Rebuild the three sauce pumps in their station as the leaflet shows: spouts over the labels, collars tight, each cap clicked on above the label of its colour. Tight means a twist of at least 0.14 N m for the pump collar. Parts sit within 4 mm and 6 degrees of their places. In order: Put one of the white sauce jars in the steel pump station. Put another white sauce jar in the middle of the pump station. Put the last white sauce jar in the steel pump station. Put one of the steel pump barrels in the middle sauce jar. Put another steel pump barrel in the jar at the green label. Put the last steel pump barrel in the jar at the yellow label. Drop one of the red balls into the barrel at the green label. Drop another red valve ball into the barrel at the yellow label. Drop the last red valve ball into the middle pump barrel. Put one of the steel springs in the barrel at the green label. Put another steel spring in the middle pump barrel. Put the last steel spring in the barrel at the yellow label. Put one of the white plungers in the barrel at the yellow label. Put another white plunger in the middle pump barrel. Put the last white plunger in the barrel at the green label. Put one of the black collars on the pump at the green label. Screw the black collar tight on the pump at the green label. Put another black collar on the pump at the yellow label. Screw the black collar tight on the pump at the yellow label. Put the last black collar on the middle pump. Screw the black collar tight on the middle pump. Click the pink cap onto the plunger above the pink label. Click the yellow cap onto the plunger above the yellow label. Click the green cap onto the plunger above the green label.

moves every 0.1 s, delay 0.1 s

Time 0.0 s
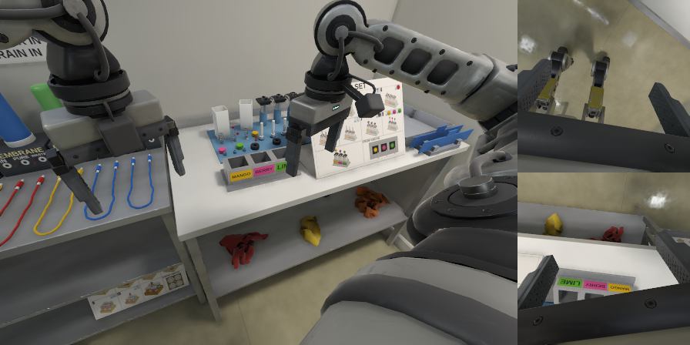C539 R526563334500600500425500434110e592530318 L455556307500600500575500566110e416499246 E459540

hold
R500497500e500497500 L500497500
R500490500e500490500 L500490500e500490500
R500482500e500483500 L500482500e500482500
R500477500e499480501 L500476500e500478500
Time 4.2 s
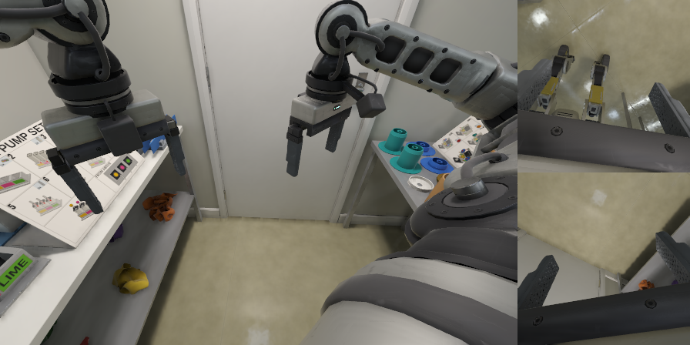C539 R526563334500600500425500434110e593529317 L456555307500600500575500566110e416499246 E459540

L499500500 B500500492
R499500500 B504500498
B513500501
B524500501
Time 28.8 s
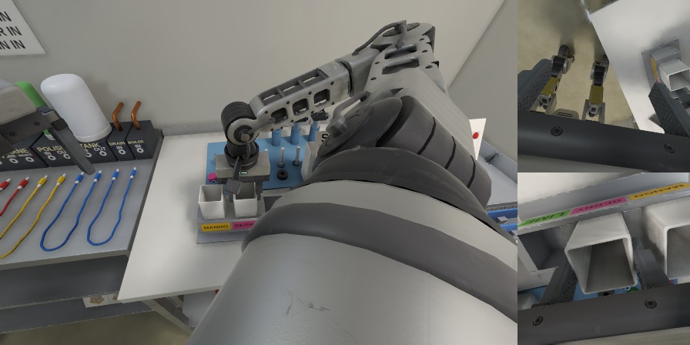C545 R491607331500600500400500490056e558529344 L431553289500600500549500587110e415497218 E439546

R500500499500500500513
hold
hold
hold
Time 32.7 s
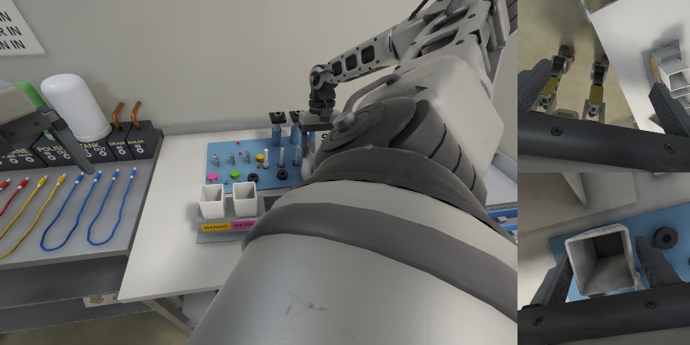C545 R543607372503596471401500489069e570514335 L431553289500600500549500587110e415497218 E439546

R500500500500500500460
R500500500500500500490
R500500500500500500490
R500500500500500500490
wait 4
R500492500
R500483500
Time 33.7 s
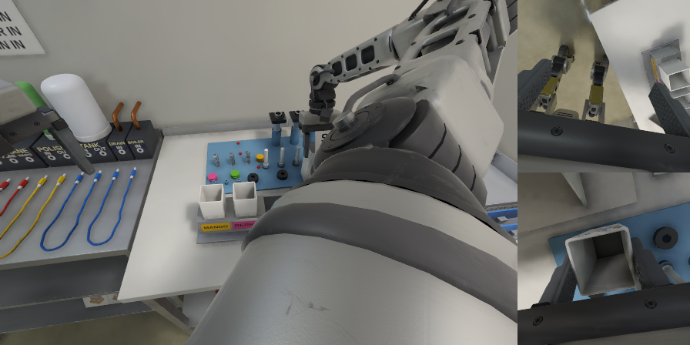C545 R543607372503596471401500489056e570514335 L431553289500600500549500587110e415497218 E439546

R499468500
R496456498500500501500e511486486
R491448497501500502500
R484449494501500502500
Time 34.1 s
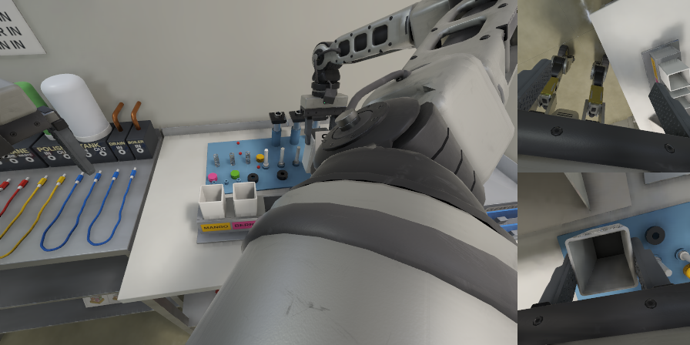C545 R542592371502596471401499489056e573509331 L431553289500600500549500587110e415497218 E439546

R472457490501500502500
R461466486501500502500
R455479480501501502500
R455489473501501502500
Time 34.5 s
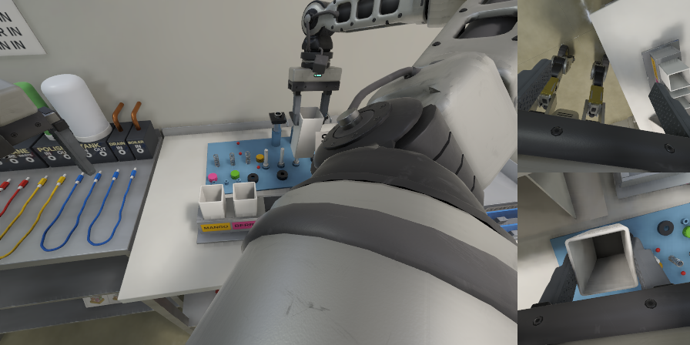C545 R529575366500597474401497489056e575505327 L431553289500600500549500587110e415497218 E439546

R461494463501500503500
R471494455502500503500
R483495449
R492501447501500502500
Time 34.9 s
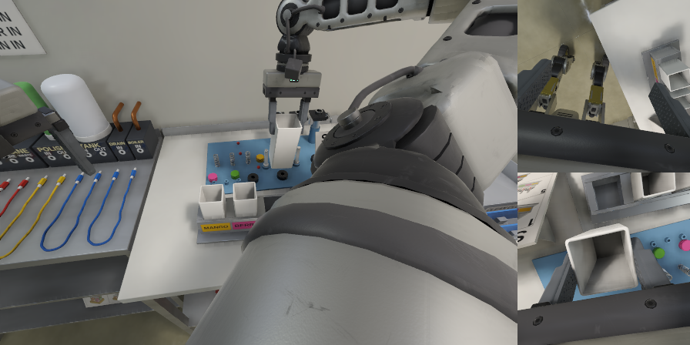C546 R514572350497597477401495490056e575503326 L431553289500600500549500587110e415497218 E439546

R497516452501500503500
R499531461501501503500
R500536477
R500532490500500501500
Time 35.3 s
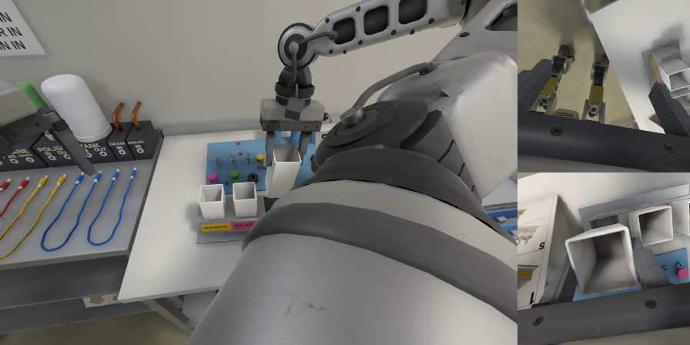C545 R513581331494597478401492490056e579500320 L431553289500600500549500587110e415497218 E439546

R500519497500500501500
R500506499
R500500500
hold
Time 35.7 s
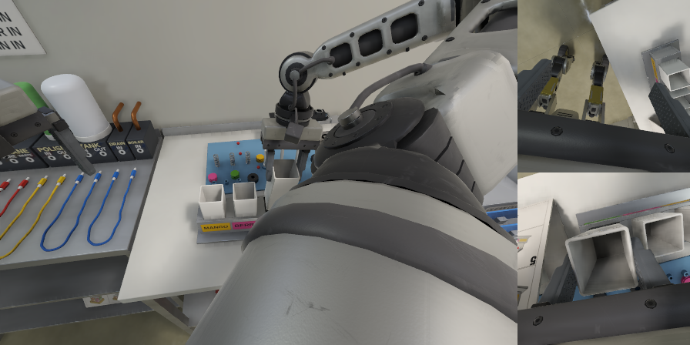C545 R513588330493597478401491490056e577501322 L431553289500600500549500587110e415497218 E439546

hold
hold
R500507500
R500514499501500500500
R502511498
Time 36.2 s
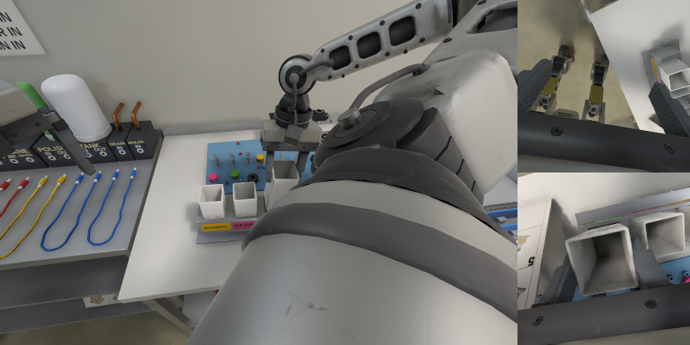C545 R513590330493597479401491490056e577501322 L431553289500600500549500587110e415497218 E439546

R503505497
R502505499
R500510500499500498500
R496516504495500494500
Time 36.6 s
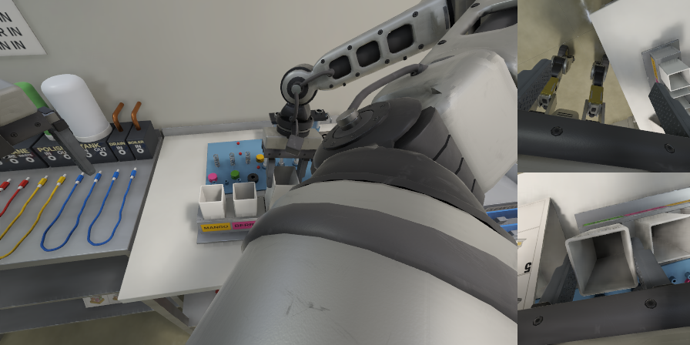C545 R513593329492598480401490491056e577501323 L431553289500600500549500587110e415497218 E439546

R493520506492500491500
R494524505493500492500
R497525503
R499521501499500499500
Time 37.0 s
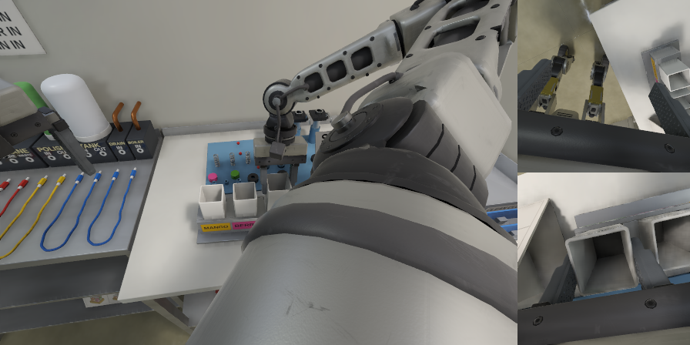C546 R511602331502596471400499491056e570510333 L431553289500600500549500587110e415497218 E439546

R499515500
R500508500
hold
hold
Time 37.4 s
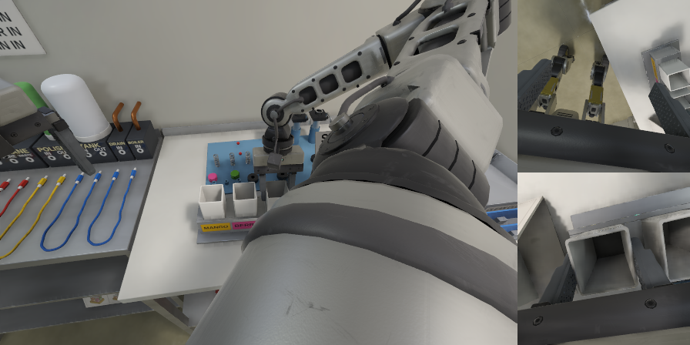C545 R511607331502596471400500491056e568514337 L431553289500600500549500587110e415497218 E439546

R500500500500500500513
hold
hold
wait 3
R500485500
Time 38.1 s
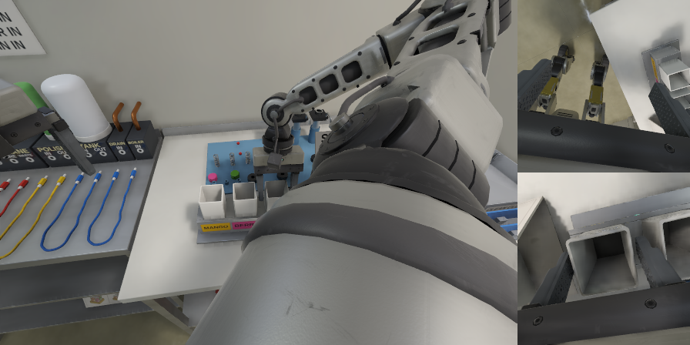C545 R511607332502596471400500491069e568513337 L431553289500600500549500587110e415497218 E439546

R500469502501500500500
R501458509503499500500
R501455518505499500500
R502462533506499501500
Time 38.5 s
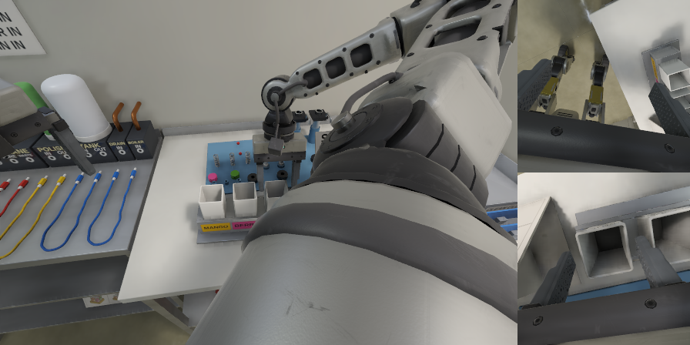C545 R511596333502596473400500491069e571508333 L431553289500600500549500587110e415497218 E439546

R503474546506499501500e503501497
R504486554505499500500e499509505
R504495556505499500500
R504501557505500500500
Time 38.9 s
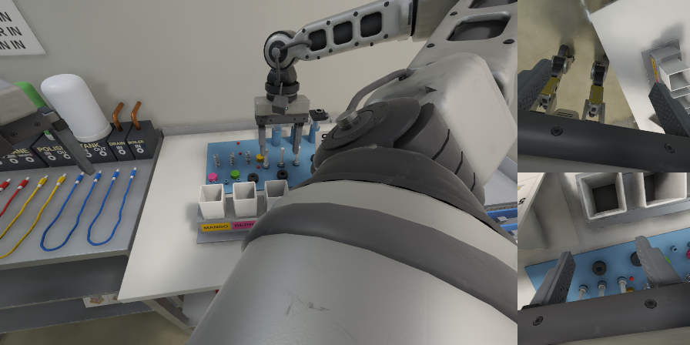C545 R512584348501598481401499489069e572507331 L431553289500600500549500587110e415497218 E439546

R504504557505500500500
R504506557505499500500
R503507557505499501500
R503507557506499501500
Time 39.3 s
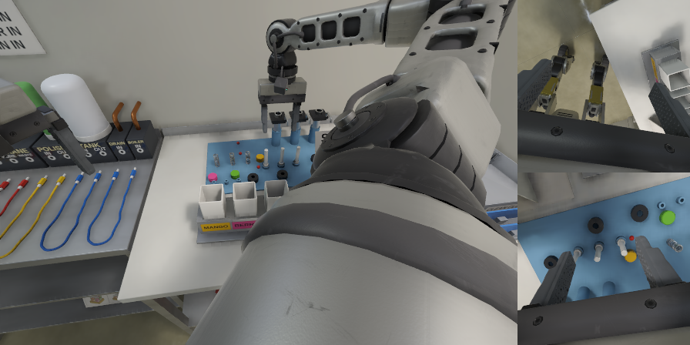C545 R513584372501599487401500489069e567514337 L431553289500600500549500587110e415497218 E439546

R504506558506499500500
R504506558505499500500
R504508557505500500500
R504512552506500500500
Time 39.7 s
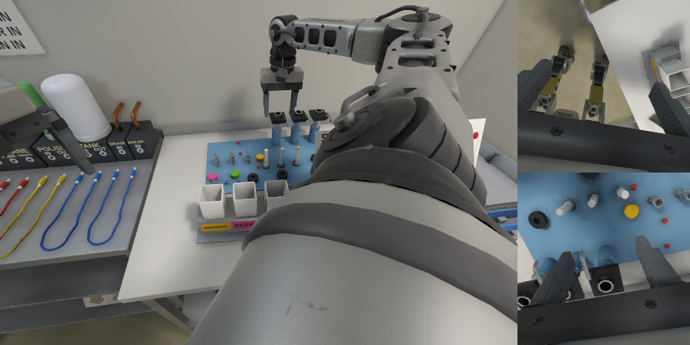C545 R515587399500600495401499487069e558528345 L431553289500600500549500587110e415497218 E439546

R503514545506499500500
R501509527
hold
R500500502
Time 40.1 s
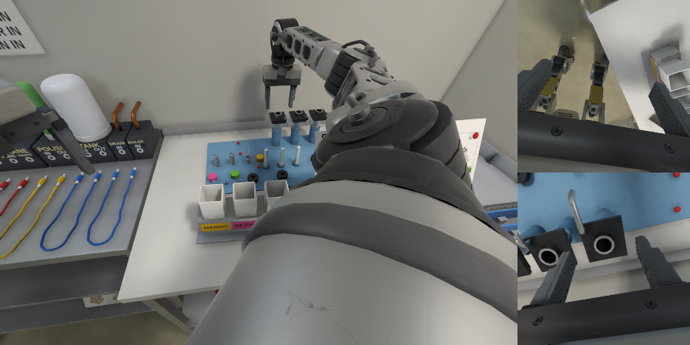C546 R516591417499600500401499486069e542539349 L431553288500600500549500587110e415497218 E439546

R500500501501500499500
hold
hold
hold
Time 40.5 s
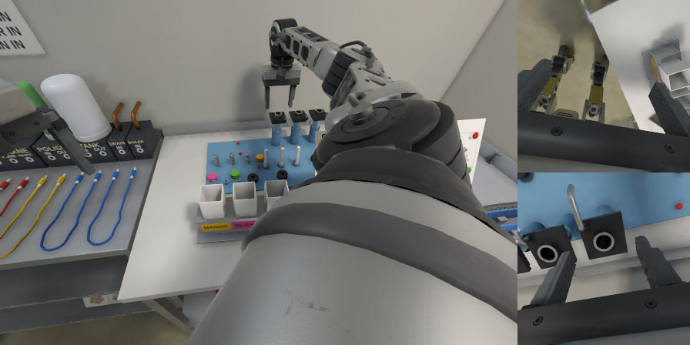C545 R516591417500600501401500486069e542539349 L431553289500600500549500587110e415497218 E439546

Re502494500
hold
Re502493500
Re502491500
